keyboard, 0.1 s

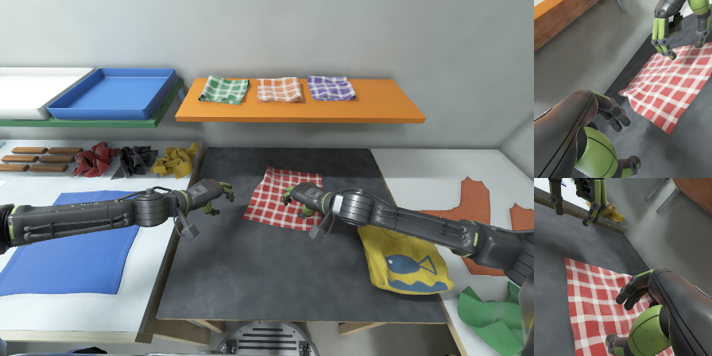R 85 547 353, -18 96 21, -64 -28 71, 40, tips 15 19 124, 23 74 125, 6 74 125, -9 41 66, -21 39 60. L -136 534 358, 22 94 25, -62 33 -71, 40, tips 15 -19 124, 24 -74 125, 6 -74 125, -10 -40 67, -21 -39 60. Base. Camera 610, 0 75 66, 100 0 0

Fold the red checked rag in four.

R> d12 f2 s3 x1 L> d13 f6 w4
